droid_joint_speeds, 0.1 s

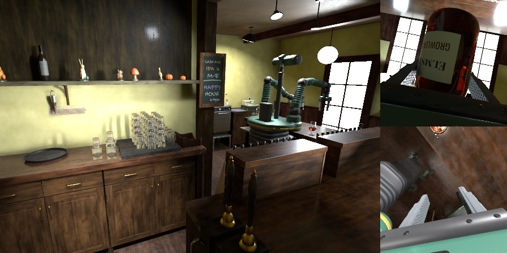R joints -27 14 -42 92 10 78 103, 466 -256 358, 0 0 -100, 87 -50 0, 66. L joints -17 -6 -6 136 0 -20 -1, 563 99 403, 92 -19 -35, 20 98 0, 96. Torso joints 905. Base. Camera -1903 -1633 732, 45 86 -24, 89 -46 1

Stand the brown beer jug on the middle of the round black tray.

[0.03, 0.04, 0.00, -0.03, 0.03, 0.01, -0.03, 0.40, 0.00, 0.03, 0.01, -0.03, 0.02, 0.00, -0.01, 0.22, 0.000, -0.270, -0.135, -0.04]
